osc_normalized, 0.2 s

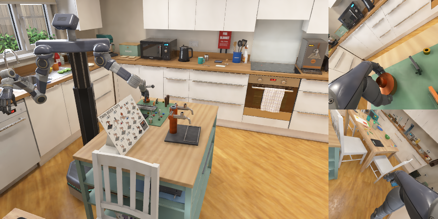R 330 -404 256, 0 0 -100, 100 0 0, 96, tips 15 -12 123, 21 106 124, 4 106 125, -13 107 122, -28 104 102. L -162 566 40, 1 0 -100, 95 -33 1, 60, tips 15 -9 124, 24 -84 125, 6 -83 125, -10 -41 61, -21 -40 55. Base. Camera 1889 331 877, -89 18 -42, 20 98 0

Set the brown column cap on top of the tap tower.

[-0.003, 0.002, 0.001, 0.000, 0.000, 0.000, -1.00, 0.000, 0.000, 0.000, 0.000, 0.000, 0.000, 0.000, 0.000, 0.000, 0.000, 0.000, 0.000, 0.000, 0.000, 0.000, 0.110, 0.020, 0.192, -0.002, 0.001, -0.028, 0.07, 0.000, 0.000, 0.000, 0.000, 0.000, 0.000, 0.000, 0.000, 0.000, 0.000, 0.000, -0.016, -0.004, 0.001, -0.008, 0.000, 0.000, 0.000]
